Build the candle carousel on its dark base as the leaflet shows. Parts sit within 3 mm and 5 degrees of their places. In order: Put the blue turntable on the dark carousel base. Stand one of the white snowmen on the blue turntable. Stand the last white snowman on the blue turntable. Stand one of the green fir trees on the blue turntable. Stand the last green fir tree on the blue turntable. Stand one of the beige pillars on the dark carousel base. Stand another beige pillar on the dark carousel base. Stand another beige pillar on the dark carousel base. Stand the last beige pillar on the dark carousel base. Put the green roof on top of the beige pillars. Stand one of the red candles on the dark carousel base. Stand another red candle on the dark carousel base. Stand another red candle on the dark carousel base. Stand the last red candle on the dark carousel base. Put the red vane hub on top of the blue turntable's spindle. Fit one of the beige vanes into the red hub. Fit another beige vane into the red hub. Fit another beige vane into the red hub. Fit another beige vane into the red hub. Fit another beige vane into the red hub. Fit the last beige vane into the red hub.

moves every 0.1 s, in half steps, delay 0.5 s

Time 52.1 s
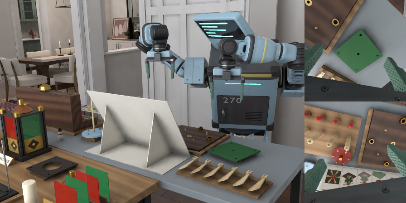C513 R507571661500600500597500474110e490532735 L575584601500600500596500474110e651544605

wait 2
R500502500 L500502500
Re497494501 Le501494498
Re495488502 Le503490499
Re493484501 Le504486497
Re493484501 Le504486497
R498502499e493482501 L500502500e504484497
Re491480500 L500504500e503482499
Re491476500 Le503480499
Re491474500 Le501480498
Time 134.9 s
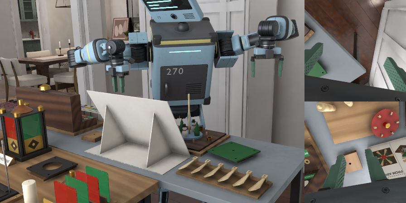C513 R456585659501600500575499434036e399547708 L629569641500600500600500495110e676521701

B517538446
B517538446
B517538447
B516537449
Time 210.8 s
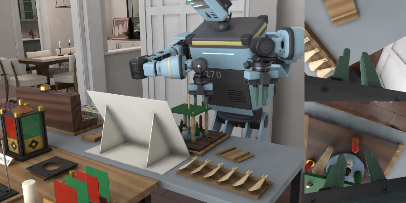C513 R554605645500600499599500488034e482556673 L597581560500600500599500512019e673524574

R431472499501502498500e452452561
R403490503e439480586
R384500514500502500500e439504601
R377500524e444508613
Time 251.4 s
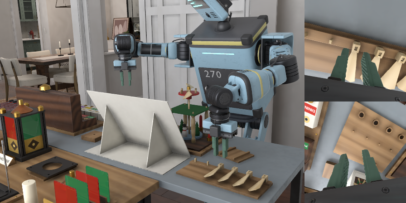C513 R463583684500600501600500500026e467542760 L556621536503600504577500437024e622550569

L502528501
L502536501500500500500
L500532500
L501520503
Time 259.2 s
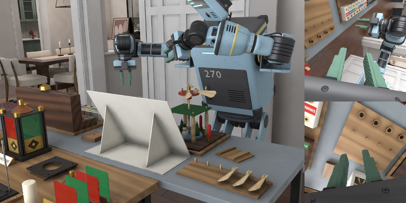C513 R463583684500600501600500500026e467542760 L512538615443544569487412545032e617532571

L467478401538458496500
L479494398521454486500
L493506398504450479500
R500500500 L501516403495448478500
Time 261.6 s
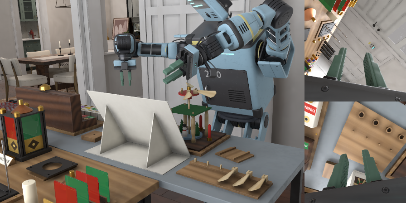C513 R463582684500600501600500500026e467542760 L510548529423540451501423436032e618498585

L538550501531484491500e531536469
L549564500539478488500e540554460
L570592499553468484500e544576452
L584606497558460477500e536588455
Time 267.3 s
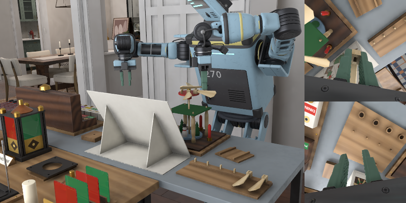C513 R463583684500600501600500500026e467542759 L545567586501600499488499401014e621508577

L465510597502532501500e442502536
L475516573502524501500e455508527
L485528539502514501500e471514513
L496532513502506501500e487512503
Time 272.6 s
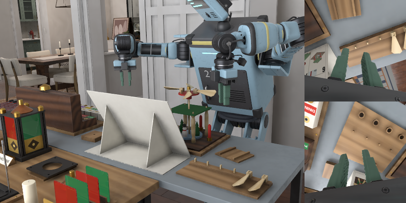C513 R463583684500600501600500500026e467542759 L563578551500600502531502405024e636516571

L527594433498466499500
L520584450498474499500
L512564472500486500500
L503542490500494500500
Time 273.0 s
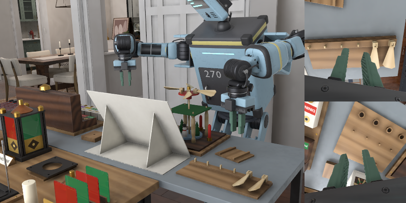C513 R463583684500600501600500500026e467542759 L571600532501600503559502419024e636527568

L498520499
L497506501
hold
hold
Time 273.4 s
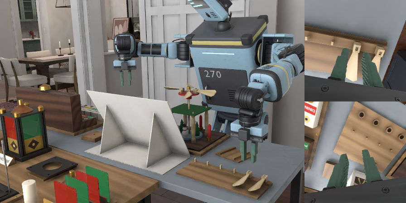C513 R463583684500600501600500500026e467542759 L576621519501600503577501436024e629544567

L500514500499502502508
L500530500
L500536500500500500500
L500532500
L499520502
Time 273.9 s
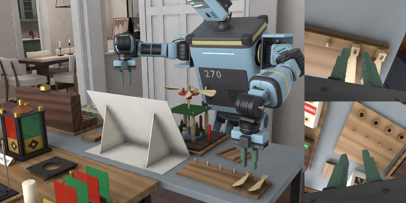C513 R463583684500600501600500500026e467542759 L576624518501600503577501437024e628545567

hold
hold
hold
L501500498500500500468
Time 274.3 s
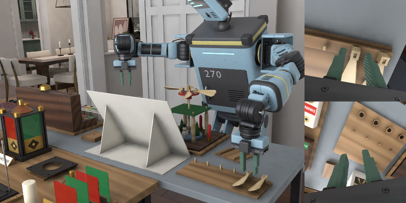C513 R463583684500600501600500500026e467542759 L576630518501600503577501436032e627550568

hold
hold
hold
L499492502
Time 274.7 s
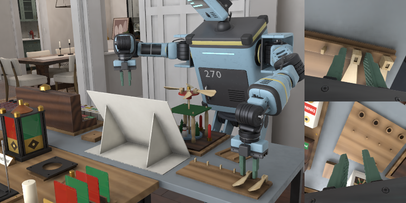C513 R463583684500600501600500500026e467542759 L576631518501600503577501436032e627550568

L500478500
L499456497e505468498
L498438499
L496422504
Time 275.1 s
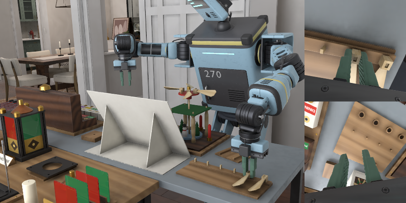C513 R463583684500600501600500500026e467542759 L576631518501600503577501436014e627550568

L491414513501502498500
L481406533500506500500
L471402559500512500500e522432504
L467400575500514500500e521430508
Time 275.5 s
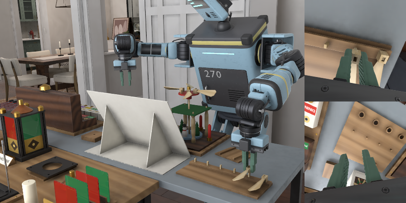C513 R463583684500600501600500500026e467542759 L576623518501600503577501436014e629544567

L464400581500514500500e514434512
L463402580500514500500e508442515
L462402582500514500500e496444516
L459408587502514501500e491448518
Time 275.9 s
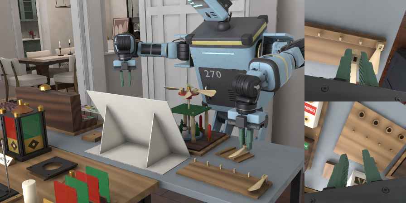C513 R463583684500600501600500500026e467542759 L573605523501600502575501434014e632536567

L456422594502514501500e484454519
L451444603500514500500e475462519
L447462612499514502500e468466520
L444480617501514503500e459472520
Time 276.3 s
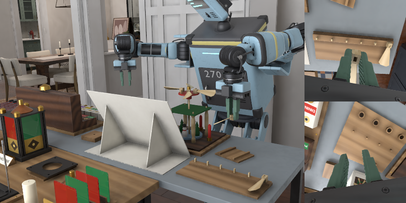C513 R463583684500600501600500500026e467542759 L565581543501600501566500425014e635518570

L443494619502514501500e449478522
L445500620500514500500e441482524
L445502620499514502500e437486527
L443500619501514503500e434482534
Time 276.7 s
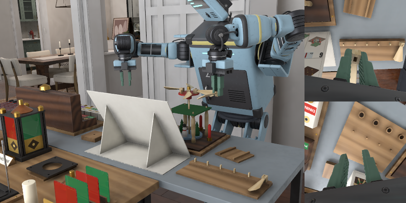C513 R463583684500600501600500500026e467542759 L555568566500600500558500418014e630509575

L445500620502514501500
L448508613499514502500
L453520599499512502500
L466524573502508501500e449504531
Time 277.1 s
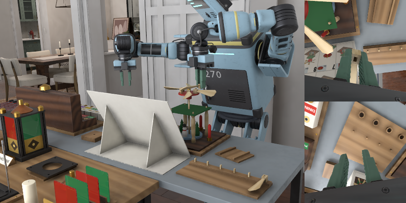C513 R463583684500600501600500500026e467542759 L544567589500600500550500413014e622506578

L480528539502504501500
L493522514
hold
hold
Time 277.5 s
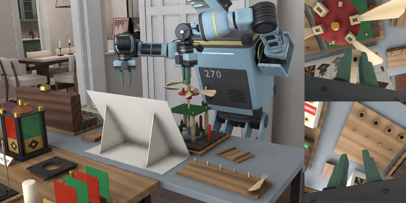C513 R463583684500600501600500500026e467542759 L532569616500600500540500408014e603503589

hold
hold
hold
L501508498500502500500
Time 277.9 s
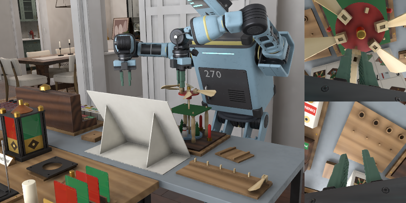C513 R463583684500600501600500500026e467542759 L529573622499600500538501408014e598504591

L501514498
L500514500
L498510499
L498514499
L500518500
L499516502
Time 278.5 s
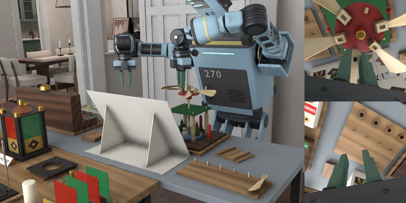C513 R463583684500600501600500500026e467542759 L529574622499600500537501407014e598505590

L499512502
L500508500
hold
hold
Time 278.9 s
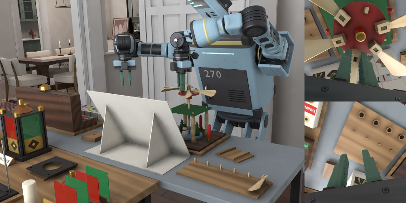C513 R463583684500600501600500500026e467542759 L529577621499600500537501407014e598506590

hold
L500500500500500500510
hold
hold
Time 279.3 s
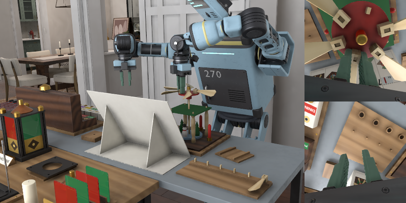C513 R463583684500600501600500500026e467542759 L529580622499600500537501407014e597508590

hold
hold
hold
L500486500499500502508
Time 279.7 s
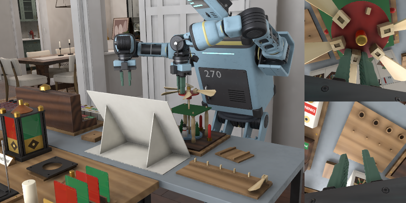C513 R463583684500600501600500500026e467542759 L529580622499600500537501407024e597508590

L501468498
L505448489500498500500e516476504
L512440475501496498500e527472500
L528448444501494498500e546480483
L544464415500492500500e564494465
L556472396500490500500e576498460
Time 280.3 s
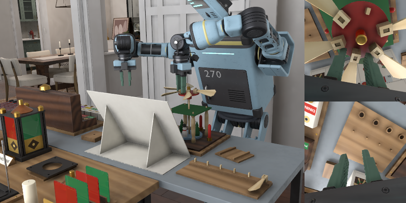C513 R463583684500600501600500500026e467542759 L529577621498600500537501407032e598506590

L560474387501488498500e579502463
L560476384501488498500e577506467
L562484384501488498500e571512470
L560488383501488498500e563514476
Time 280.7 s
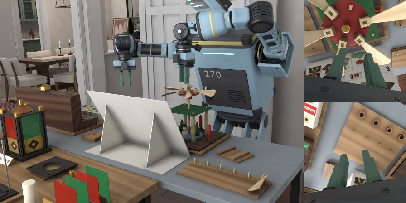C513 R463583684500600501600500500026e467542759 L535566610499600500541501409032e608502586

L561496381501488498500e557518479
L560498383499488497500
L562502384499488497500
L560516384500488500500
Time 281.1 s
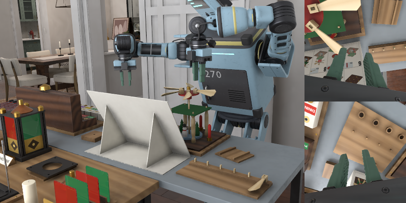C513 R463582684500600501600500500026e467542759 L546561589499600501548501412032e621503580

L558532388500488500500e529528486
L552558399499488497500e518532487
L546580411499488497500e512544484
L540600424499488497500e506550483
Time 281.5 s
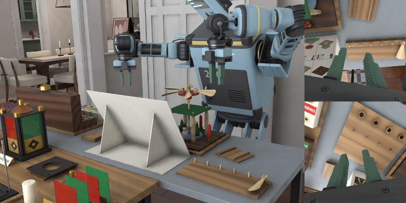C513 R463583684500600501600500500026e467542759 L561560559500600502557501418032e636508574

L535606430498488499500e499550484
L533610434500488500500
L534614436500488500500
L532610436498488499500
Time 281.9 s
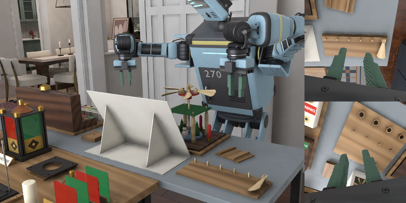C513 R463583684500600501600500500026e467542759 L571569539500600502563501423032e640514572

L531610437499488497500
L526602448500490500500e463564497
L520592461500492500500
L512566477
